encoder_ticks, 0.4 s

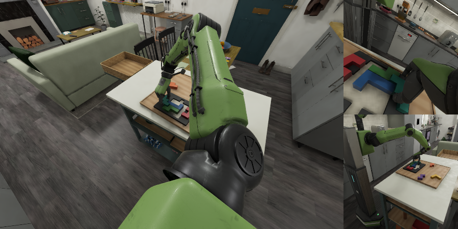R joints -60 128 69 72 51, 423 -434 51, -12 1 -99, 0 100 1, 27, tips 15 17 124, 15 73 125, 6 45 63, -10 42 56. Torso joints 660. Base. Head -53 52. Camera 95 -61 548, 37 -50 -78, -80 -60 0
1366,3502,2830,2868,2624,27,15,17,124,15,73,125,6,45,63,-10,42,56,660,0,0,2048,1442,2636

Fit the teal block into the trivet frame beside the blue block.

1358,3503,2838,2845,2618,12,16,32,122,16,59,123,6,45,63,-10,42,56,660,0,0,2048,1442,2636
